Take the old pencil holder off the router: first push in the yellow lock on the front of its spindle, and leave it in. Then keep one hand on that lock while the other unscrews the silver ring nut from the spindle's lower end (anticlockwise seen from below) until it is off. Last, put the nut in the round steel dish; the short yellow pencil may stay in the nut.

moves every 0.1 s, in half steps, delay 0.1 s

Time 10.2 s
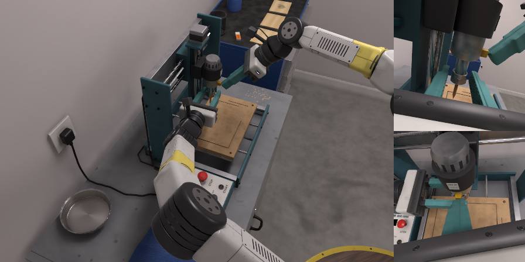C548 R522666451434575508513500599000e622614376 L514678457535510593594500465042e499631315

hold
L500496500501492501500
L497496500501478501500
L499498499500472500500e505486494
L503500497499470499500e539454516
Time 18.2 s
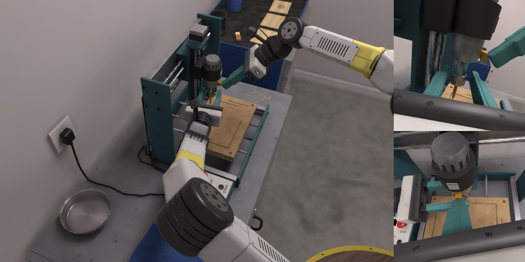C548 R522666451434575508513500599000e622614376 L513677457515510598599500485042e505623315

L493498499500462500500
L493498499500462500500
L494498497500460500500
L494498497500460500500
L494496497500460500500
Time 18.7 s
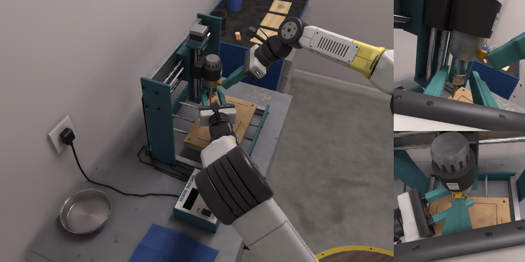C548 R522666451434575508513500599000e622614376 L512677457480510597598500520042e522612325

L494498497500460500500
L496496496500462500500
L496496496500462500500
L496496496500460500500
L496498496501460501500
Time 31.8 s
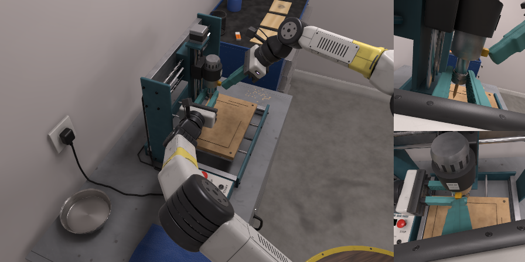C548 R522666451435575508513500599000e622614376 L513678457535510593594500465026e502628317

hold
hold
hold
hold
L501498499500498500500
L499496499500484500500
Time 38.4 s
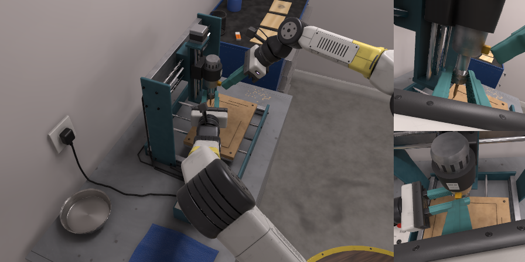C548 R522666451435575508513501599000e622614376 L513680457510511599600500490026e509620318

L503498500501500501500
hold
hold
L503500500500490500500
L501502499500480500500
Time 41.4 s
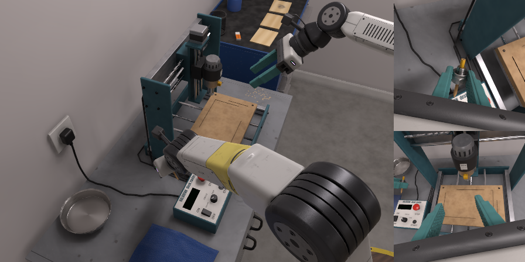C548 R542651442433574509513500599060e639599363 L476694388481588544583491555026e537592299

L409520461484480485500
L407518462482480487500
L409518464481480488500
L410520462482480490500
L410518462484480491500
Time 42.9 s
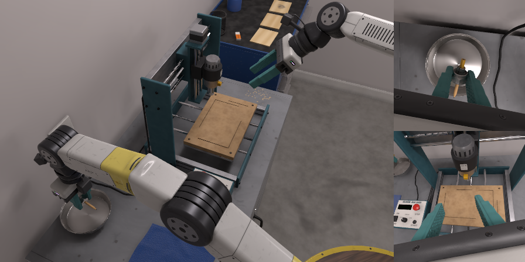C548 R542651442433574509513500599060e639599363 L419706366491599505549500587026e502630320

hold
hold
R506498500
L506496500
hold
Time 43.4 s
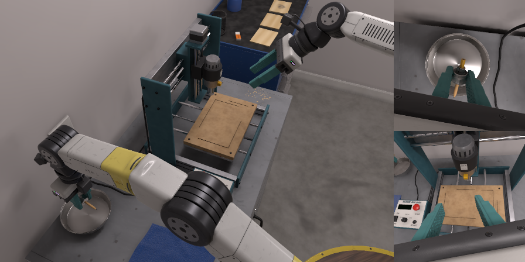C548 R542651442433574509513500599060e639599363 L419706367491599505549500587026e503629320

hold
hold
L501510499
L499524499
L496536496
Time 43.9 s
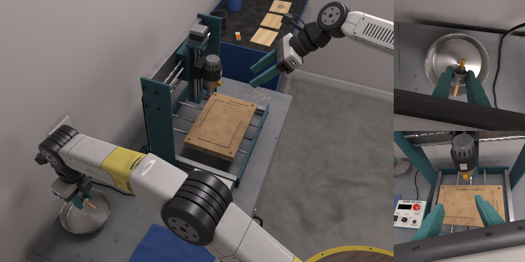C548 R542651442433574509513500599060e639599363 L419707367491599505549500587026e502630320

L496544496
L500550497
L501548499
L501534499
L504520498
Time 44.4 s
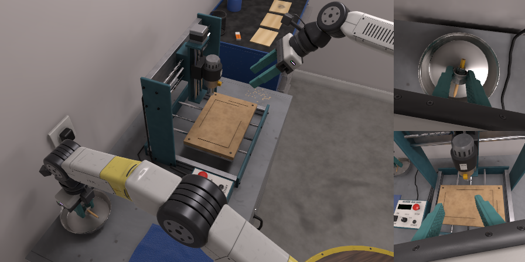C548 R542651442433574509513500599060e639599363 L418720366491599505549500587026e500634321

L503510500
L503506500500500500520
hold
hold
hold
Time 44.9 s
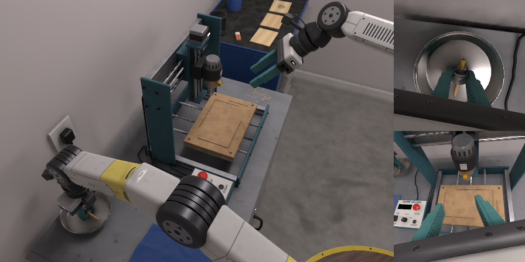C548 R542651442433574509513500599060e639599363 L418724366491599505549500587036e500635321

hold
hold
hold
hold
L504478498
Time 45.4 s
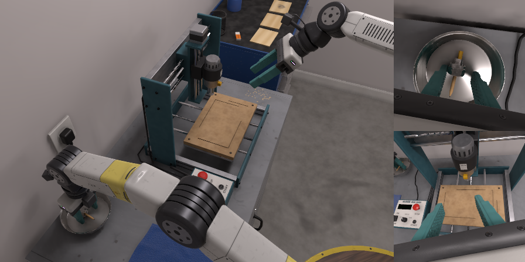C548 R542651442433574509513500599060e639599363 L418724366491599505549500587046e500635321

L504456498
L507434495
L512422492
L522418487
L532424483
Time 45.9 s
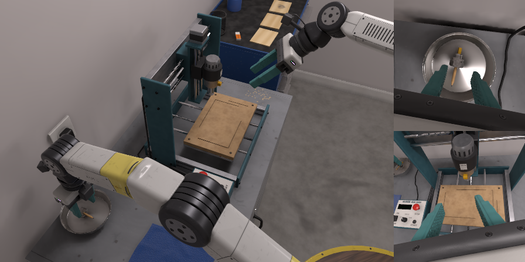C548 R542651442433574509513500599060e639599363 L420709365491599505549500587046e504627319

L532434483
L529444486
L522458487
L516470491
L510484495
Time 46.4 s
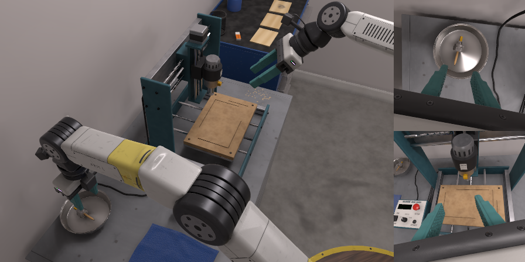C548 R542651442433574509513500599060e639599364 L426694362491599506549500587046e509618315

hold
hold
L503498497
hold
hold
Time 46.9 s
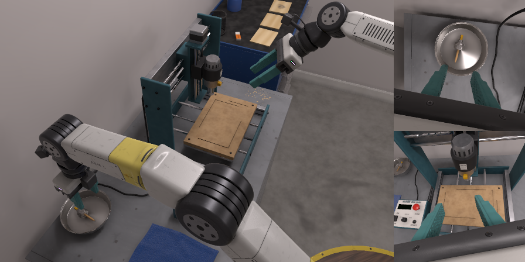C548 R542651442433574509513500599060e639599363 L427693361491599505549500587046e510617315

hold
hold
hold
hold
hold
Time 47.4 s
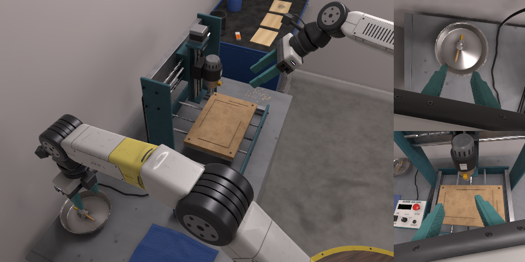C548 R542651442433574509513500599060e639599363 L427693361491599505549500587046e510617315

hold
hold
hold
hold
hold
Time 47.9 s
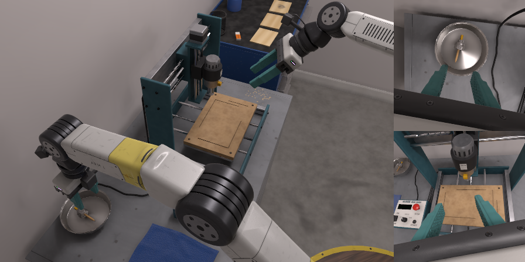C548 R542651442433574509513500599060e639599363 L427693361491599505549500587046e510617315

done
